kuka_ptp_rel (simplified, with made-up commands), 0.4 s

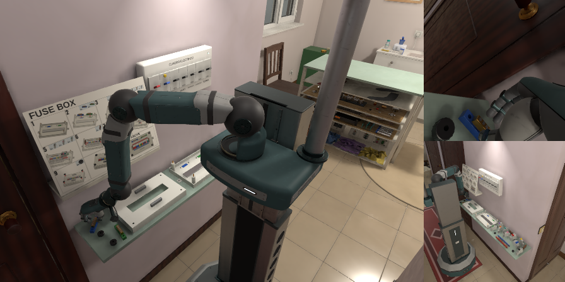R joints 57 84 90 -41 -15, 373 -469 43, -2 -24 -97, 70 -70 16, 21, tips 15 29 124, 21 65 125, 4 65 125. Torso joints 888. Base. Camera 620 363 936, -63 -54 -56, -66 75 3

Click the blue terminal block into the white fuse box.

PTP_REL {A1 0.13, A2 1.76, A3 -1.96, A4 0.20, A5 -0.08}
GRIP(20.6)
